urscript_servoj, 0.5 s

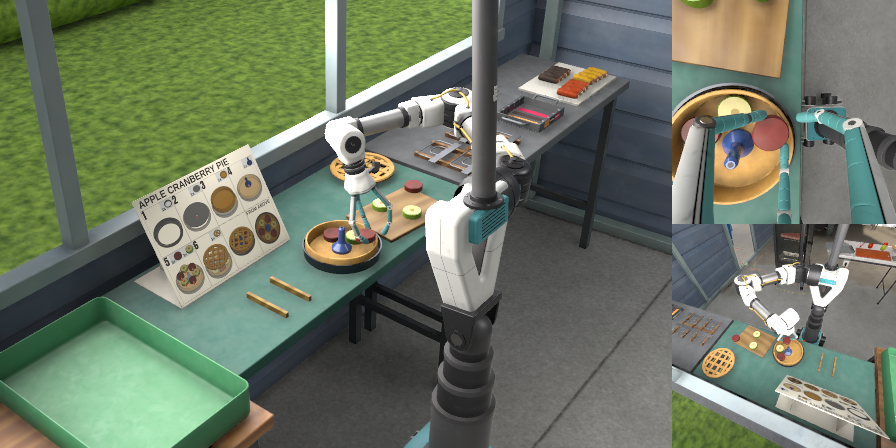R joints 101 44 -97 108 -79 99 93, 417 -156 73, -22 -14 -97, -86 50 13, 54, tips 0 -36 199, 24 14 198, -31 19 200. Torso joints 278. Base. Camera -766 1474 1355, 53 -66 -53, -78 -63 0
servoj([1.7657, 0.7657, -1.6920, 1.8766, -1.3861, 1.7239, 1.6231])
rq_move(176)
set_thumb([0.000, -0.036, 0.199])
set_index([0.024, 0.014, 0.198])
set_middle([-0.031, 0.019, 0.200])
set_torso([0.278])
set_base([0.000, 0.000, 0.0000])

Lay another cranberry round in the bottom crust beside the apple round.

servoj([1.7026, 0.7637, -1.7167, 1.8706, -1.4528, 1.6640, 1.6164])
rq_move(198)
set_thumb([0.000, -0.031, 0.198])
set_index([0.025, 0.014, 0.198])
set_middle([-0.025, 0.012, 0.198])
set_base([0.000, 0.000, -0.0002])
